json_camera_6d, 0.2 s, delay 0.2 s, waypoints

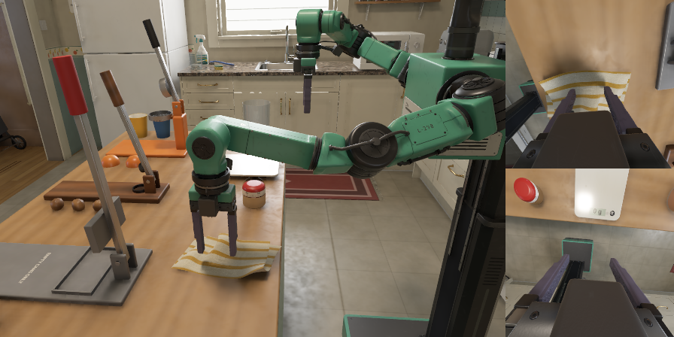R 160 -188 1069, 3 91 41, 10 -41 91, 80. L -72 161 729, 2 91 41, -99 -4 16, 55. Camera 485, -2 -91 -41
{"right": {"position": [0.160, -0.188, 1.069], "rotation": [-0.994, -0.017, 0.104, 0.102, -0.407, 0.908], "gripper": 0.080}, "left": {"position": [-0.072, 0.161, 0.729], "rotation": [-0.163, 0.411, -0.897, -0.986, -0.045, 0.159], "gripper": 0.055}}

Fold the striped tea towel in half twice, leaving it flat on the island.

{"right": {"position": [0.160, -0.188, 1.069], "rotation": [-0.994, -0.018, 0.104, 0.102, -0.406, 0.908], "gripper": 0.080}, "left": {"position": [-0.077, 0.134, 0.773], "rotation": [-0.154, 0.413, -0.898, -0.988, -0.039, 0.151], "gripper": 0.028}}
